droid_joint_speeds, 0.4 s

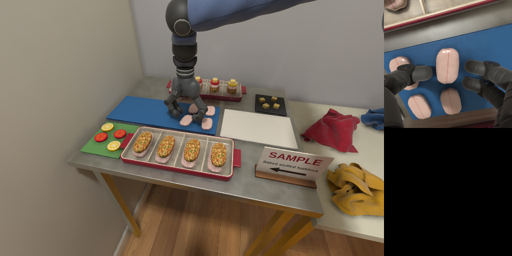R joints 120 20 -114 108 -69 23 118, 703 -7 35, 0 0 -100, 52 86 0, 48, tips 0 -36 160, 15 35 161, -15 35 161. Torso joints 531. Base. Head -2 41. Camera 140 -7 474, 75 -3 -66, -4 -100 0

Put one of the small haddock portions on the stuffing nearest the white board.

[-0.05, 0.00, -0.02, 0.00, 0.02, -0.05, 0.00, 0.71, 0.000, 0.005, -0.003, 0.000, -0.007, -0.003, 0.000, -0.007, -0.003, 0.000, 0.000, 0.000, 0.000, 0.00, 0.00]
